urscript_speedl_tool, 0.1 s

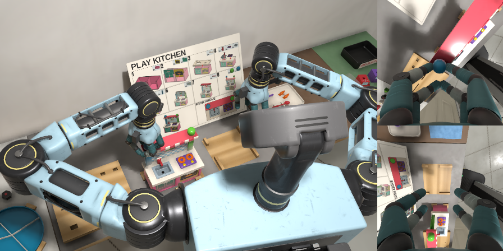R 251 889 731, 0 100 -1, 46 -1 -89, 51, tips 19 -34 130, 19 34 131, -19 34 131, -19 -34 131. L -61 922 600, 0 100 0, 88 0 -48, 19, tips 18 16 130, 19 -19 131, -19 -6 127, -19 6 127. Base. Camera 1109, 6 80 60, 100 -7 0

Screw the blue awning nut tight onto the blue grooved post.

speedl(in_tool([0.000, 0.000, 0.000, 0.00, 0.00, 0.00]), a=5) # right
rq_move(136) # right
set_thumb([0.000, 0.000, 0.000]) # right
set_index([0.000, 0.000, 0.000]) # right
set_middle([0.000, 0.000, 0.000]) # right
set_ring([0.000, 0.000, 0.000]) # right
speedl(in_tool([0.004, -0.038, 0.006, -0.01, 0.00, 2.02]), a=5) # left
rq_move(244) # left
set_thumb([0.000, 0.000, 0.000]) # left
set_index([0.000, 0.000, 0.000]) # left
set_middle([0.000, 0.000, 0.000]) # left
set_ring([0.000, 0.000, 0.000]) # left
set_base([0.000, 0.000, 0.00])
